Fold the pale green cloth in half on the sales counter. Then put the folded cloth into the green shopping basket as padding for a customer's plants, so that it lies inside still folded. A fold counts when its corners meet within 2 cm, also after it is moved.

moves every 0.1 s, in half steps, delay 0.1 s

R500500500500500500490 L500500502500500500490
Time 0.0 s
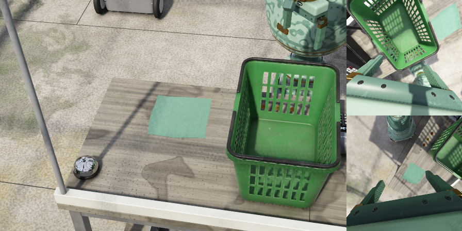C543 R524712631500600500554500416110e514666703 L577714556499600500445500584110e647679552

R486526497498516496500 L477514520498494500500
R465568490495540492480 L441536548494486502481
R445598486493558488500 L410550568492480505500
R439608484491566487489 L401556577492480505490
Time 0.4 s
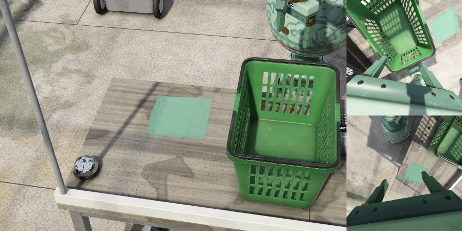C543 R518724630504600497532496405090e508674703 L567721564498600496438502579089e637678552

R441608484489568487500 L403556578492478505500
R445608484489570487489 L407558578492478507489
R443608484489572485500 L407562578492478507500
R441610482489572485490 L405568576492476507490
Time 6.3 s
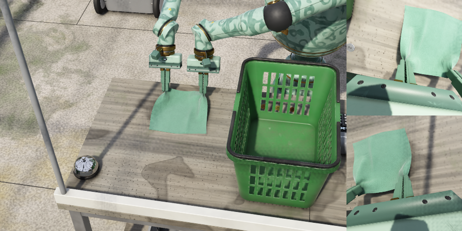C543 R477806619493590458401500516002e501735708 L511804611495595470401500517002e567718594

R507404542 L506404538
R506402538 L506404536
R508400534 L506402534e499422516
R508402528 L506402526
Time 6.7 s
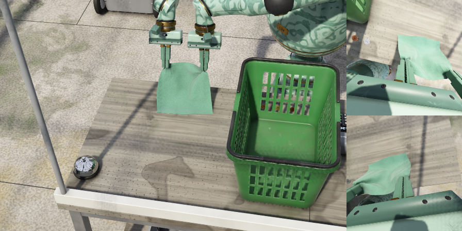C543 R478789626493590458401500516002e497726717 L512787618495595470401500517002e567707594

R505408520 L503410518
R502432500 L502436500
R499464482 L499466482
R496506476 L496506476
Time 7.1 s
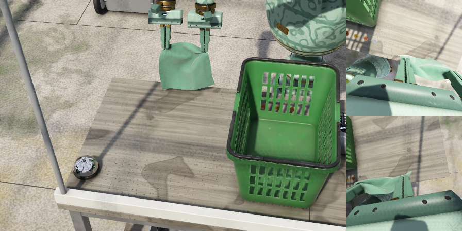C543 R478772627493590458401500516002e496716721 L512770620495595470401500517002e569693595

R497536478 L497538478
R496550472 L496550472
R496548462 L496548464498502500500
R495546454 L495548454
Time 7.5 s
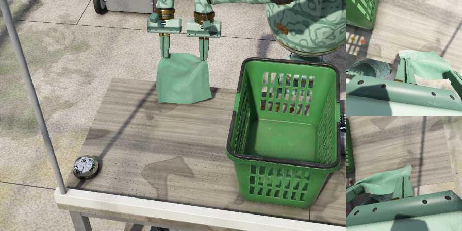C543 R477780622494591458401500516002e496720716 L511778615495595470401500517002e568698593

R495546452 L493548450498500500500e505546478
R493546450 L493548450
R493548450 L493548452498500502500
R493548448 L495548450498500502500
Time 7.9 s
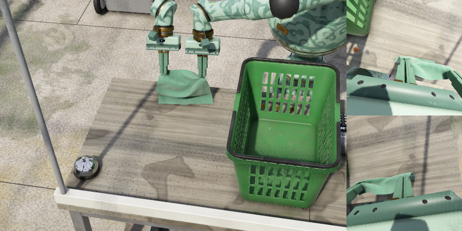C543 R476790612494591458401500516002e499726705 L510788604495595469401501517002e569707589

R495550450 L495550452
R493552458 L495552458498500500500
R494554472 L496554474
R500550504 L500550506
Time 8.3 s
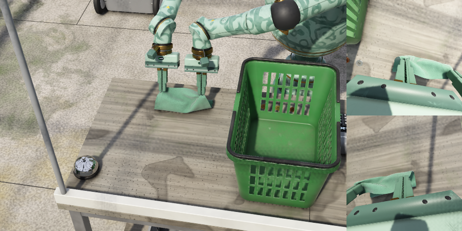C543 R475801602494591458401500516002e506732691 L508799595495594467401501517002e570715586

R504542532 L506540534
R505534546 L507532546502500502500
R507528544 L507528544
R506516526 L506518526
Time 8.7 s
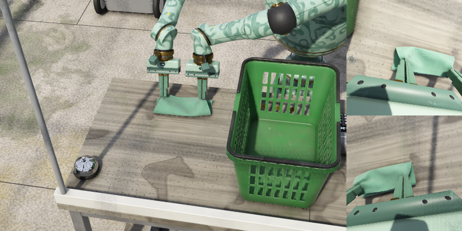C543 R475810610493591458401500516002e505738696 L509808602495595468401500517002e569722590

R503506508
hold
hold
hold
hold
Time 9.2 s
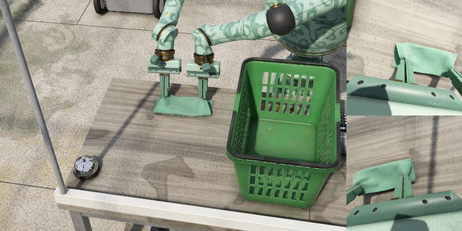C543 R476811611493591458401500516002e505738697 L510809603494595468401500517002e569723591

R500468504 L502470504
R501436510 L503438508502500498500
R501414518 L503416514
R506412524 L505412522
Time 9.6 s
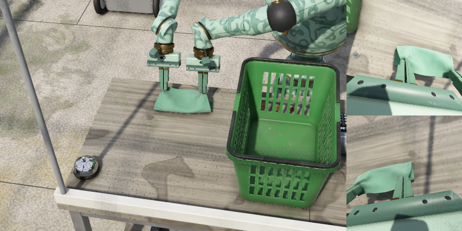C543 R476803612493590458401500516002e503735700 L510801604495595469402500517002e569719590

R506410530 L506410530
R506410538 L506410536e499432510
R507412544 L507412542
R507414546 L507414544
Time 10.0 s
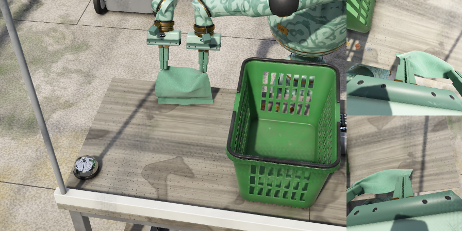C543 R477782619493590458401500516002e497722712 L511780612495595469401500517002e569702590

R509422544 L507422544
R509430542 L507432542
R506444538502498500500 L506444536
R506456532 L506456530
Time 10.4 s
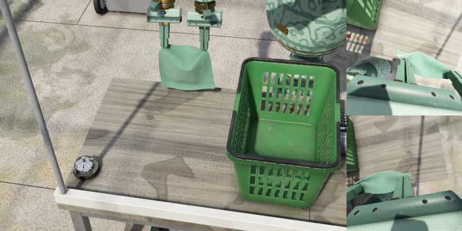C543 R478767628493590458401500516002e495714722 L512766620495595469401500517002e569692595

R505474518500500500500 L505476516
hold
hold
L500500500
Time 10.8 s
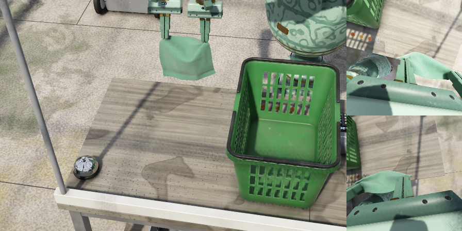C543 R479764630493590458401500516002e495712725 L513763623495595469401501517002e569690596

hold
hold
hold
L500498500
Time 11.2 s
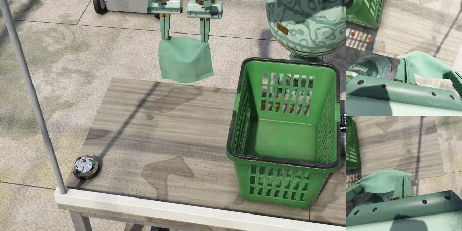C543 R479764630493590458401500516002e495712724 L513763623495595469401501517002e569690596

hold
R502500502 L502498502
L502498502
hold
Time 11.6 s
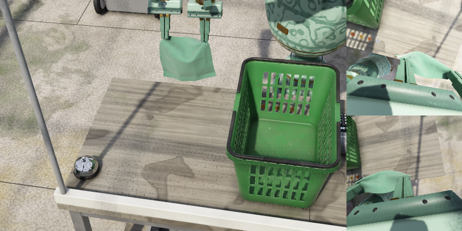C543 R479764630493590458401500516002e495712725 L513762623495595469401501517002e569690596

hold
hold
hold
hold
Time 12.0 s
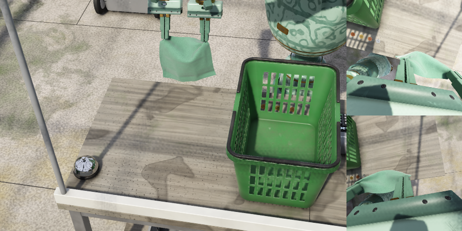C543 R479764630493590458401500516002e495712725 L513762623495595469401501517002e569690596

hold
hold
hold
hold
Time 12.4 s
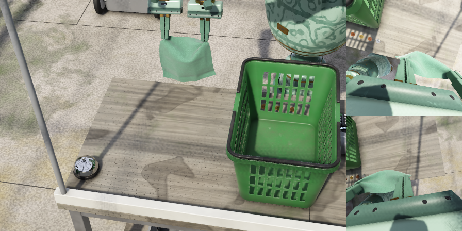C543 R479764630493590458401500516002e495712725 L513762623495595469401501517002e569690596

hold
hold
hold
hold
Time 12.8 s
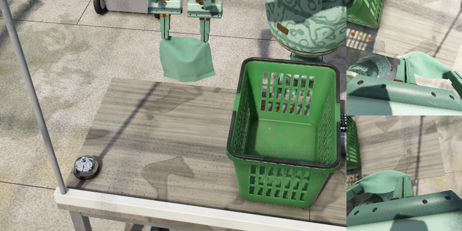C543 R479764630493590458401500516002e495712725 L513762623495595469401501517002e569690596

hold
hold
hold
hold
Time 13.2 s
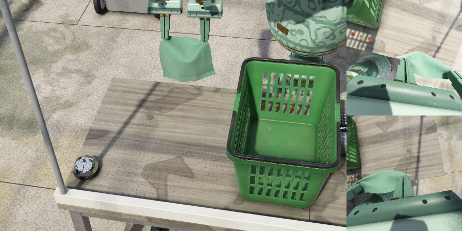C543 R479764630493590458401500516002e495712725 L513762623495595469401501517002e569690596

hold
hold
hold
R501520508 L503520508
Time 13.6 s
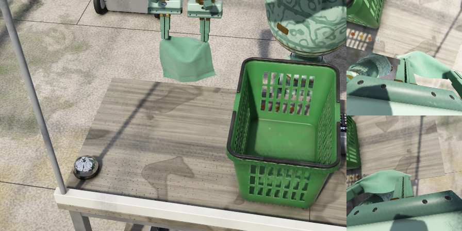C543 R479764630493590458401500516002e495712725 L513762623495595469401501517002e569690596

R501540514 L503542514
R501554514 L503554514
R500554506 L500554506
R499546486 L499548486
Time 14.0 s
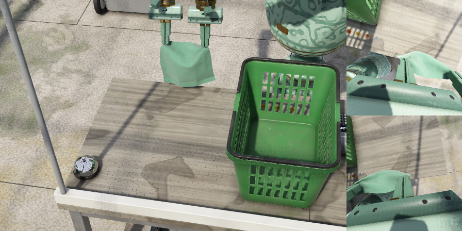C543 R479773633493590458401500516002e495716726 L513771625495595469401501517002e567694598

R496536466 L498536468
R495526452 L495526452
R495518448 L493520448
R495516448 L493516448
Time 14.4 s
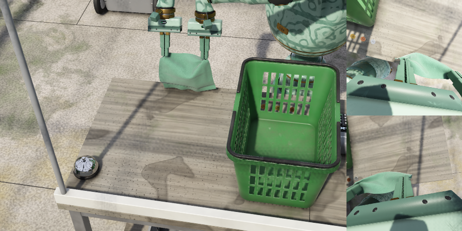C543 R478780625493590458401500516002e496720720 L512779618495595469401501517002e567699594

R493516450 L495516450
R493516452 L493518452
R495516458 L493518460
R498512476 L496512476
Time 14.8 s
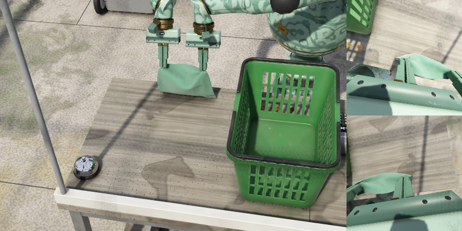C543 R476785614493591458401500516002e498723706 L510783606495595469401501517002e570704588

R499504492 L499504492
hold
L502498502
hold
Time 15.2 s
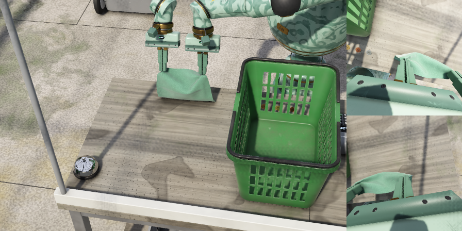C543 R476785613493590458401500516002e499724705 L510784605495595469401501517002e570705588

hold
hold
hold
R501514484500504500500 L499514482502502500500
R500530466500508500500 L497530460502506500500
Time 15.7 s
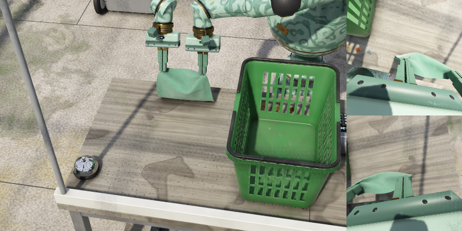C543 R476785613493590458401499516002e499724703 L510784605495595469402501517002e570705587

R499540456500510500500 L497540448500508502500
R497538454500510500500 L497540448500510502500
R497540458500510500500 L497540452500510500500
R500540462498510502500 L497542456500510500500
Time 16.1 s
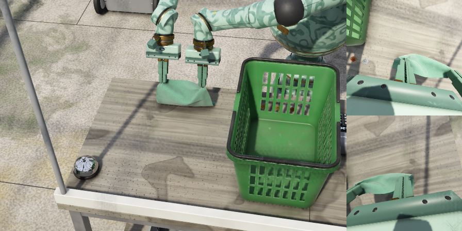C543 R475793605491591459402500522002e503728695 L509791596493595470403500522002e572710583

R502546474498508502500 L500546466500508502500
R505548490498506500500 L505548486500506502500
R509544515500504500500 L509544513
R510536535 L512536535
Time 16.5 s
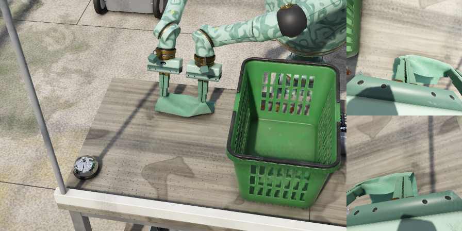C543 R476804599488590459404500527002e508735688 L509802589491595471404500528002e574719581

R511530545 L513528543
R511526541 L513524541
R508516526 L510516525
hold
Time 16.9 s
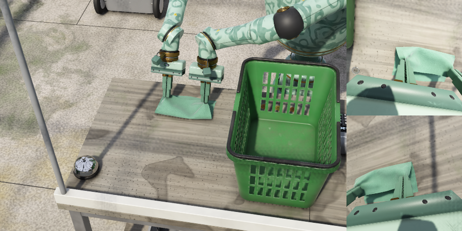C543 R478810607488590459404500528002e506737695 L511808596491595471404500528002e573721583

L500498500500502500500
L500498500
hold
hold
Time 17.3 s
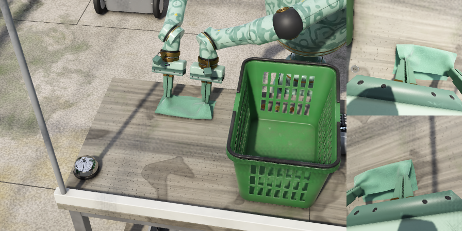C543 R478810608488590459404500528002e505738696 L512808598491595471404500529002e572722584

hold
R503506516 L507508516
R506516530 L512518531500498500500
R508524534 L512524535
R506526526 L508524526
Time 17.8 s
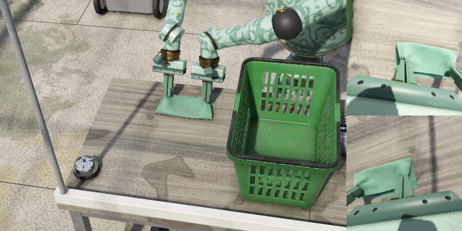C543 R479812612488590459404500528002e504739701 L513811602491595471404500528002e571723586

R507522514 L503520514
R506516506 L499514508
R508510501 L498512506
R506508502500500500507 L498510504500500500507
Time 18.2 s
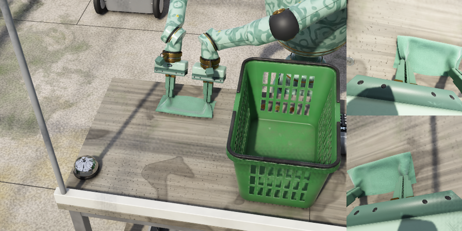C543 R480817614488590459404500528002e505741702 L513815604491595471404500528002e571726588

R502504502 L502504502
R496502502500500500508 L506500500500500500508
R492498503 L508498497
R492498503500500500509 L508498497500500500508
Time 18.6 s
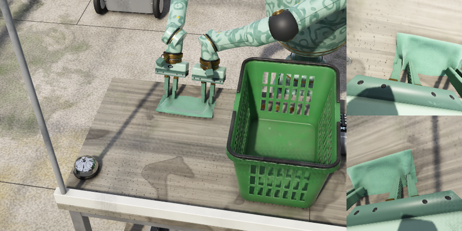C543 R480818615488590459404500528015e505741702 L514816605492595471404500528016e571727588

R492498503 L508498497
R494494502500500500511 L508496497498500500503
R499472508 L506484498
R503446516500500500509 L504470496496502502504
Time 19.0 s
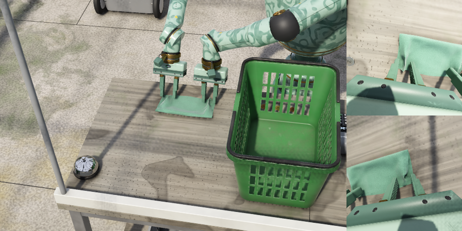C543 R478818615488590459404500528035e505741702 L515816604491595470404500528027e571726587

R508438526 L501470490490506507500
R510444531500498500506 L501478482481510509504
R510456531 L501488478477512512500
R510464529500500500507 L498494476475512514504
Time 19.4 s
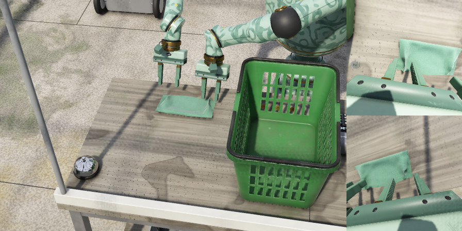C543 R480805621488590459404499527050e499733712 L516810601485591462406498533035e571721585

R510466531 L498498476473512514500e504510498
R510466535502500500511 L501500478473512514503e508524493
R513464545 L501504480477512512500e509532491
R517460553500500500511 L499506482481510511500e511534491
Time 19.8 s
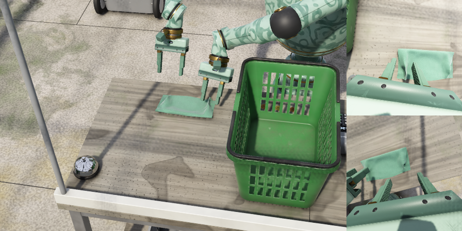C543 R482798628487590459404499528068e497729721 L515810596472581448409496542042e572724584

R518462559 L501510490488506507500e512530493
R516466555 L502510498e508524497
R510480533 Le504514498
R505492512 L500502500
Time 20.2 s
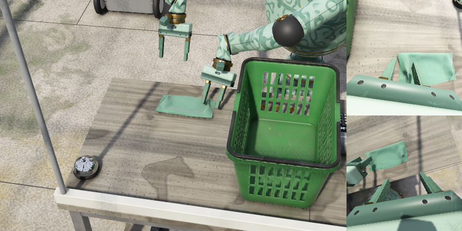C543 R485791639487590459404499528079e497725732 L515812595468576443411496546042e574729583

hold
hold
R497512480500500500484 L500496506512494493493
R493526460500500498467 L501494510523488486486
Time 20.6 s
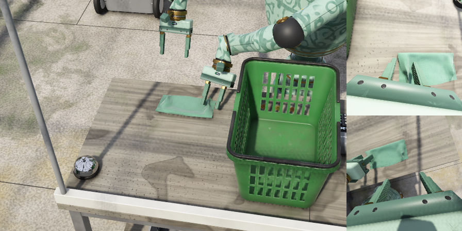C543 R485790639487590459404499528079e497725731 L515812595468576444411496545041e574729583

R491532449 L499492512529486484500
R491532449502498500482 L497492512529486486493
R490536447 L497492518529486486500
R490540447500500500487 L497494520527486486493
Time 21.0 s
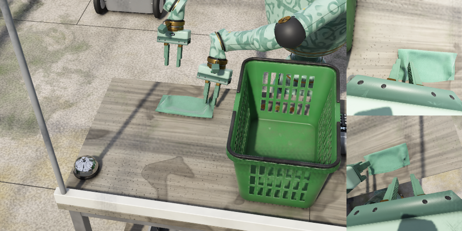C543 R483797629489591460404500527029e498730719 L515811597482589458406498535021e575728581

R490548447 L497498520521490489500
R491554450498500502493 L495502522514494493495
R493556458 L497506522506496496500
R494548468 L497506520502498498500
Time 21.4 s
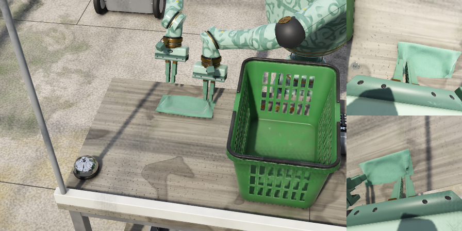C543 R481807619489591460404500527008e500735709 L514811601491595469404500529009e574729583

R497530482 L499504512
hold
hold
R500498502500500500500
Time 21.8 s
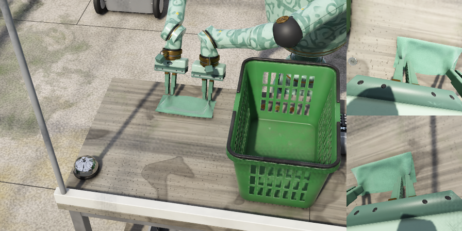C543 R480814614489591459404500527008e503739703 L513812604492595470404501528009e573730585

hold
hold
hold
hold
R496504498500502500505 L504506502500500502505
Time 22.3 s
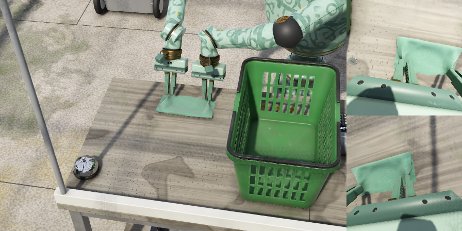C543 R480814615489591459404500527008e503739703 L513812604492595470404501528009e573730585

R492512497 L504514502
R494516498 L504518502
R498516498 L502514500
L502508502
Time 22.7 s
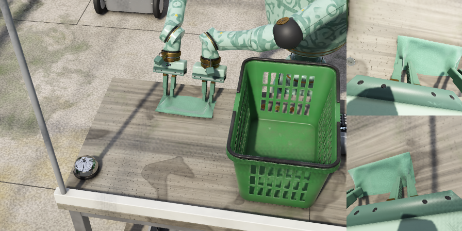C543 R479816614488591460404500527013e504740702 L514814604491595470404500528014e574732585

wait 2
R500500502
L500500500
hold
L498500500
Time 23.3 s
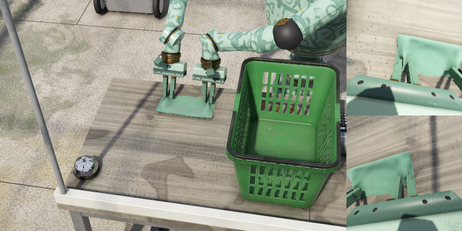C543 R479817614488591459404500527013e505741701 L514815604491595470404500528014e574732585

R504502500 L496502502
R504504500 L494504502
R504506500 L496504502
R502506500 L498504500
